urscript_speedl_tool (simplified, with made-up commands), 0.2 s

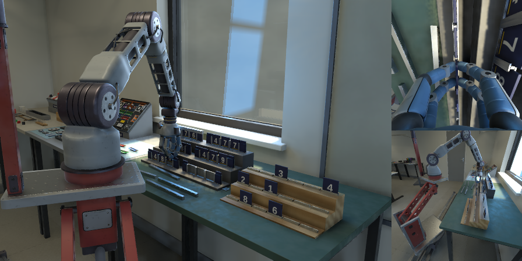R -117 446 1493, -1 100 0, 73 0 69, 0, tips 18 -7 146, 18 7 146, -18 8 146, -18 -7 146. Base. Camera 516, 0 22 98, 100 0 0

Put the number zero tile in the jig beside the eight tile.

speedl(in_tool([0.002, 0.000, 0.014, 0.00, 0.00, 0.00]), a=5)
rq_move(254)
set_thumb([0.000, 0.000, 0.000])
set_index([0.000, 0.000, 0.000])
set_middle([0.000, 0.000, 0.000])
set_ring([0.000, 0.000, 0.000])
set_base([0.000, 0.000, 0.00])
